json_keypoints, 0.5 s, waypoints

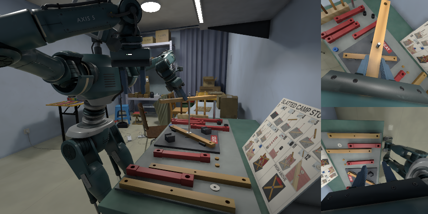R 377 -281 336, -6 18 -98, -97 -24 2, 43. L 462 120 256, 43 37 -82, 65 -76 0, 31. Base. Camera 604 -720 375, -31 93 -19, 95 31 -3
{"right": {"points": [383.9, -303.3, 453.5, 407.4, -273.8, 335.3, 346.0, -288.6, 336.2]}, "left": {"points": [410.4, 75.2, 354.3, 478.6, 100.5, 255.5, 445.2, 139.4, 255.7]}, "base": [0.0, 0.0, 0.000]}

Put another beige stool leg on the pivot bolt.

{"left": {"points": [409.4, 75.5, 219.4, 467.9, 112.1, 120.6, 454.1, 128.2, 120.7]}}
